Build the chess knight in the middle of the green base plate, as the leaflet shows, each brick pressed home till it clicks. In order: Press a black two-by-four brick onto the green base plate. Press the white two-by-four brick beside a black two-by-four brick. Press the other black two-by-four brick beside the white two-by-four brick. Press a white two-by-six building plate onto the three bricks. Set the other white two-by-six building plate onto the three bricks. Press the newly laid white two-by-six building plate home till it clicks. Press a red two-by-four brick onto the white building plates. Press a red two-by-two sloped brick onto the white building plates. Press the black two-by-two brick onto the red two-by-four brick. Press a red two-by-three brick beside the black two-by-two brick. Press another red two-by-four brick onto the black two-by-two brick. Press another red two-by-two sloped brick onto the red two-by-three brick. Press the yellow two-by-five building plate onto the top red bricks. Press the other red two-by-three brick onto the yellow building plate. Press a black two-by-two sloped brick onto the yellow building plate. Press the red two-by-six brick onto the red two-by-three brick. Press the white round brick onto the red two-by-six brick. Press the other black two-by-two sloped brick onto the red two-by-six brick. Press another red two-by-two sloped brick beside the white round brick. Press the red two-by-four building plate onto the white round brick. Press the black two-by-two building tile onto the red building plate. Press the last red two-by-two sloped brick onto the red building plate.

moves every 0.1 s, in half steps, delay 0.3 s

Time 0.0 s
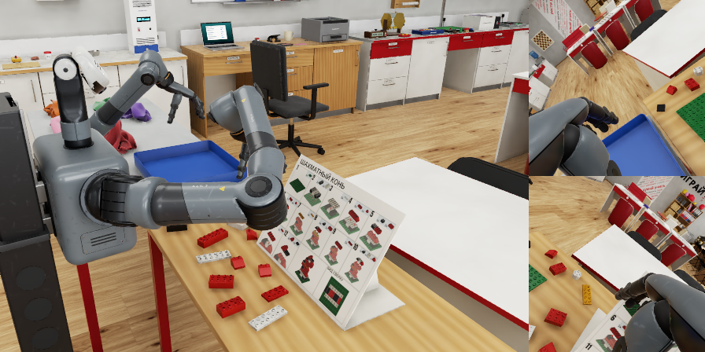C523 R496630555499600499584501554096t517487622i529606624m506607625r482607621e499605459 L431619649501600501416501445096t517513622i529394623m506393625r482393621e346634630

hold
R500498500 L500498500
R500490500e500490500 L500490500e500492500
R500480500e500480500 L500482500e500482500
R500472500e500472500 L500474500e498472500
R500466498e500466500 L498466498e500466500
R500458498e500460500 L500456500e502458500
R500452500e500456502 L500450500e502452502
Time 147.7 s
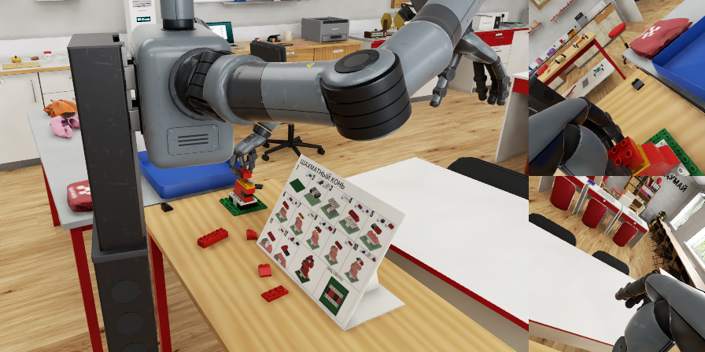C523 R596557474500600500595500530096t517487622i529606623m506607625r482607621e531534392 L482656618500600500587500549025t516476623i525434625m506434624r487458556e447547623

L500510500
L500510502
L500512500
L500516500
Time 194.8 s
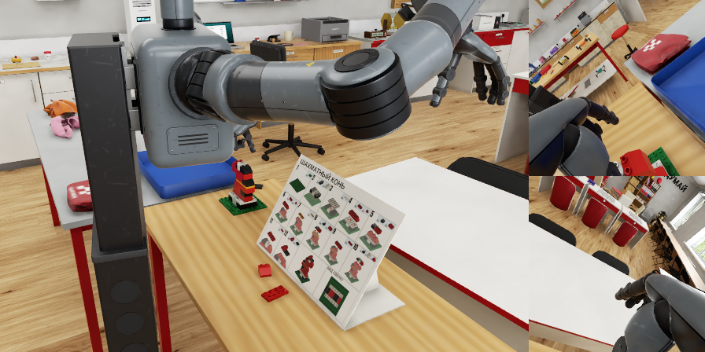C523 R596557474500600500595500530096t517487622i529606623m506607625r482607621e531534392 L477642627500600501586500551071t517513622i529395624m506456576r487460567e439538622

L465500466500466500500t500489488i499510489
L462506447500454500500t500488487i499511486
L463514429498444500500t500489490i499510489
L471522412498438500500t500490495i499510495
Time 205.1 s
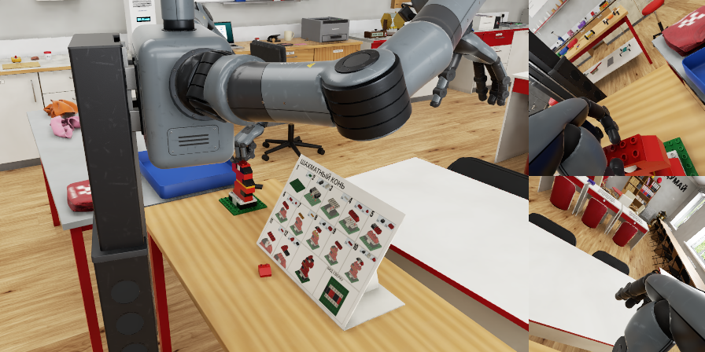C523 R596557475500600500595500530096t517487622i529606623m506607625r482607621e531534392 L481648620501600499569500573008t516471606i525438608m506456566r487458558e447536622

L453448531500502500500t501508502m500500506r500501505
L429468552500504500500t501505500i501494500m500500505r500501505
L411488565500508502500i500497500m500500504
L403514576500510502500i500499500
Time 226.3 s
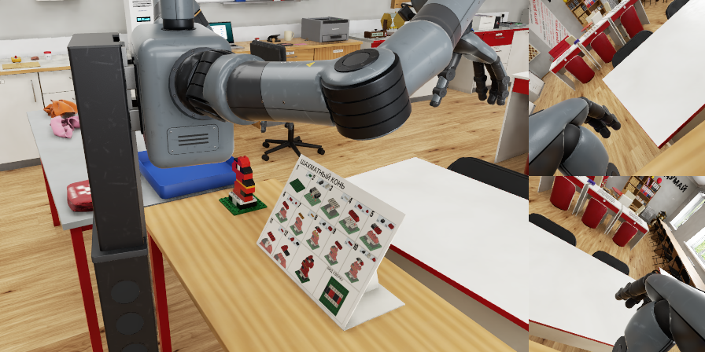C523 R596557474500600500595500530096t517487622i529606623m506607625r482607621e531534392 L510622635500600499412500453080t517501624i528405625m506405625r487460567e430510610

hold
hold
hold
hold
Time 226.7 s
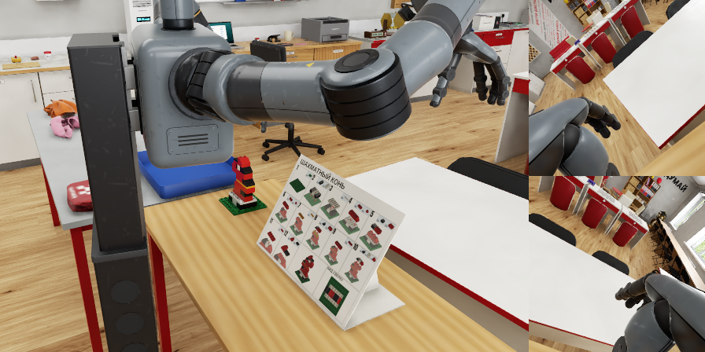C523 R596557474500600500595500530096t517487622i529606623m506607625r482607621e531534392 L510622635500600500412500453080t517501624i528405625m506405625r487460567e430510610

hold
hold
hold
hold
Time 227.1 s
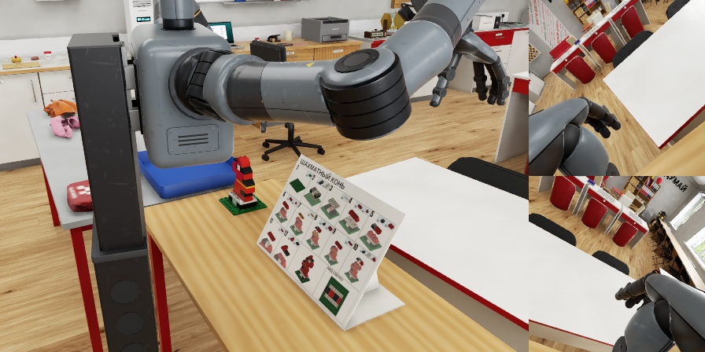C523 R596557474500600500595500530096t517487622i529606623m506607625r482607621e531534392 L510622635500600500412500453080t517501624i528405625m506405625r487460567e430510610

done
